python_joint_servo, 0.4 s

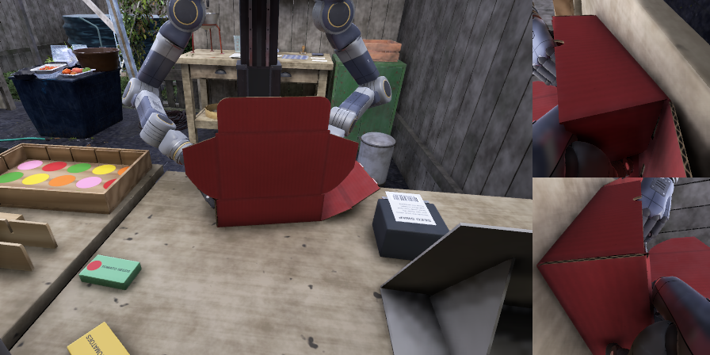R joints 85 34 -107 95 87 -37 -112, 476 -113 39, 69 19 -70, -5 98 21, 10, tips 15 35 123, 21 59 124, 4 60 124, -12 61 121, -26 64 108. L joints 95 36 -128 106 38 -25 -78, 445 113 26, 78 7 -63, -5 100 4, 0, tips 14 -43 123, 22 -56 126, 2 -53 125, -12 -51 120, -28 -50 109. Torso joints 587. Base. Camera 1078 -40 445, -87 6 -49, 5 100 2
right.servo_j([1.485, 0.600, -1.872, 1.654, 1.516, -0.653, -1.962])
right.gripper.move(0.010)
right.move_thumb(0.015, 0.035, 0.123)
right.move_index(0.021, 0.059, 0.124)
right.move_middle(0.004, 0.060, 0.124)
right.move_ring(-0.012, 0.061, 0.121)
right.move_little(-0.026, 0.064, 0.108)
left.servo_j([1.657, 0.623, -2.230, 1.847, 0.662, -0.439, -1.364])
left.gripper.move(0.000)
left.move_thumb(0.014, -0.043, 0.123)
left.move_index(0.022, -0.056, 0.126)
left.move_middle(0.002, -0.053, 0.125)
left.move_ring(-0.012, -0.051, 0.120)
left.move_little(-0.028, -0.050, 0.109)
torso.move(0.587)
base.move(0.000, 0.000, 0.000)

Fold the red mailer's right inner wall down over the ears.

right.servo_j([1.413, 0.632, -1.897, 1.682, 1.254, -0.604, -1.755])
right.gripper.move(0.000)
right.move_thumb(0.019, 0.041, 0.121)
right.move_index(0.020, 0.057, 0.124)
right.move_middle(0.004, 0.055, 0.121)
right.move_ring(-0.012, 0.058, 0.120)
right.move_little(-0.027, 0.066, 0.109)
left.servo_j([1.647, 0.634, -2.236, 1.828, 0.685, -0.411, -1.374])
left.move_thumb(0.022, -0.078, 0.102)
left.move_index(0.020, -0.040, 0.120)
left.move_middle(0.005, -0.040, 0.118)
left.move_ring(-0.012, -0.049, 0.119)
left.move_little(-0.028, -0.048, 0.109)
torso.move(0.586)
